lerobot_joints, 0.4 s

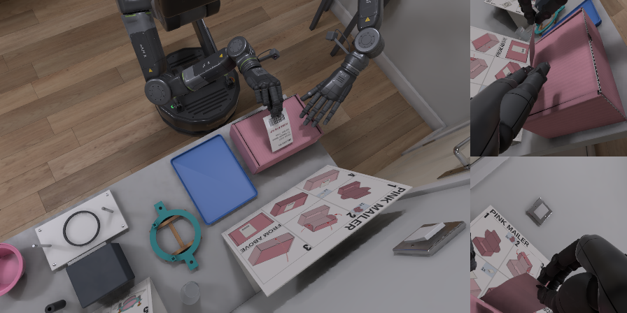R joints 53 9 -53 112 -45 -77 51, 606 -37 166, 87 -19 -46, 48 2 88, 0, tips 15 42 124, 23 52 125, 6 53 124, -10 43 56, -22 42 51. L joints 130 33 -136 77 -12 38 106, 626 139 92, 14 -14 -98, -30 94 -17, 30, tips 56 -104 75, 27 -143 97, 4 -153 102, -18 -145 97, -40 -123 85. Torso joints 165. Base. Camera 822 -371 851, -22 23 -95, 50 86 9
{"right_j1.pos": 53.2, "right_j2.pos": 9.4, "right_j3.pos": -53.2, "right_j4.pos": 111.9, "right_j5.pos": -45.4, "right_j6.pos": -77.4, "right_j7.pos": 51.2, "right_grip.pos": 0, "right_thumb_x.pos": 14.9, "right_thumb_y.pos": 41.9, "right_thumb_z.pos": 123.6, "right_index_x.pos": 23.1, "right_index_y.pos": 52.4, "right_index_z.pos": 125.0, "right_middle_x.pos": 5.6, "right_middle_y.pos": 52.7, "right_middle_z.pos": 124.2, "right_ring_x.pos": -10.3, "right_ring_y.pos": 43.2, "right_ring_z.pos": 56.0, "right_little_x.pos": -22.2, "right_little_y.pos": 41.8, "right_little_z.pos": 50.9, "left_j1.pos": 129.6, "left_j2.pos": 32.9, "left_j3.pos": -136.4, "left_j4.pos": 77.3, "left_j5.pos": -11.6, "left_j6.pos": 38.4, "left_j7.pos": 105.5, "left_grip.pos": 31, "left_thumb_x.pos": 55.8, "left_thumb_y.pos": -103.7, "left_thumb_z.pos": 74.8, "left_index_x.pos": 27.1, "left_index_y.pos": -143.4, "left_index_z.pos": 97.1, "left_middle_x.pos": 4.5, "left_middle_y.pos": -153.1, "left_middle_z.pos": 102.0, "left_ring_x.pos": -18.0, "left_ring_y.pos": -145.0, "left_ring_z.pos": 97.4, "left_little_x.pos": -40.3, "left_little_y.pos": -122.7, "left_little_z.pos": 85.3, "t1.pos": 164.8, "forward.pos": 0.0, "left.pos": 0.0, "turn_left.pos": 0.0}

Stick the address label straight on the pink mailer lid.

{"right_j1.pos": 49.7, "right_j2.pos": 9.8, "right_j3.pos": -54.5, "right_j4.pos": 112.3, "right_j5.pos": -48.2, "right_j6.pos": -77.9, "right_j7.pos": 53.6, "right_grip.pos": 0, "right_thumb_x.pos": 16.4, "right_thumb_y.pos": 54.8, "right_thumb_z.pos": 118.5, "right_index_x.pos": 21.2, "right_index_y.pos": 43.6, "right_index_z.pos": 121.2, "right_middle_x.pos": 5.3, "right_middle_y.pos": 46.1, "right_middle_z.pos": 120.7, "right_ring_x.pos": -10.6, "right_ring_y.pos": 42.6, "right_ring_z.pos": 55.7, "right_little_x.pos": -21.8, "right_little_y.pos": 41.9, "right_little_z.pos": 50.9, "left_j1.pos": 128.0, "left_j2.pos": 32.8, "left_j3.pos": -134.4, "left_j4.pos": 77.2, "left_j5.pos": -14.1, "left_j6.pos": 37.8, "left_j7.pos": 107.5, "left_grip.pos": 31, "left_thumb_x.pos": 56.0, "left_thumb_y.pos": -104.1, "left_thumb_z.pos": 75.0, "left_index_x.pos": 27.1, "left_index_y.pos": -143.5, "left_index_z.pos": 96.9, "left_middle_x.pos": 4.5, "left_middle_y.pos": -153.1, "left_middle_z.pos": 102.0, "left_ring_x.pos": -18.0, "left_ring_y.pos": -145.0, "left_ring_z.pos": 97.5, "left_little_x.pos": -40.8, "left_little_y.pos": -123.5, "left_little_z.pos": 84.6, "t1.pos": 166.7, "forward.pos": 0.1, "left.pos": -0.2, "turn_left.pos": 0.0}
